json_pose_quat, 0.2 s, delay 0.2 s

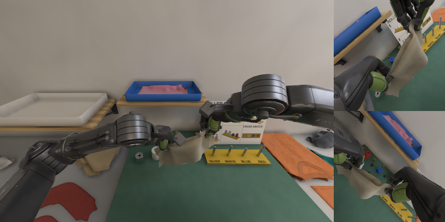R 417 -141 328, 2 0 -100, 97 24 2, 0, tips 17 44 122, 21 59 126, 4 53 124, -13 49 122, -27 51 109. L 414 1 255, 4 -15 -99, -94 33 -9, 0, tips 16 -46 121, 20 -60 125, 4 -58 126, -13 -53 122, -28 -54 109. Base. Head 0 32. Camera 111 0 612, 85 0 -52, 0 -100 0
{"right": {"position": [0.417, -0.141, 0.328], "rotation": [0.008, 0.616, 0.787, 0.008], "gripper": 0.000, "thumb": [0.017, 0.044, 0.122], "index": [0.021, 0.059, 0.126], "middle": [0.004, 0.053, 0.124], "ring": [-0.013, 0.049, 0.122], "little": [-0.027, 0.051, 0.109]}, "left": {"position": [0.414, 0.001, 0.255], "rotation": [0.025, 0.576, -0.814, 0.072], "gripper": 0.000, "thumb": [0.016, -0.046, 0.121], "index": [0.020, -0.060, 0.125], "middle": [0.004, -0.058, 0.126], "ring": [-0.013, -0.053, 0.122], "little": [-0.028, -0.054, 0.109]}, "base": [0.000, 0.000, 0.000], "head": [0.003, 0.550]}

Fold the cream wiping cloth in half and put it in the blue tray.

{"right": {"rotation": [0.008, 0.616, 0.788, 0.008], "thumb": [0.021, 0.080, 0.099], "index": [0.020, 0.032, 0.113], "middle": [0.005, 0.042, 0.118]}, "left": {"rotation": [0.025, 0.577, -0.814, 0.072], "thumb": [0.021, -0.078, 0.101], "index": [0.020, -0.035, 0.114], "middle": [0.005, -0.045, 0.119], "ring": [-0.012, -0.053, 0.122], "little": [-0.028, -0.055, 0.109]}, "head": [0.006, 0.551]}
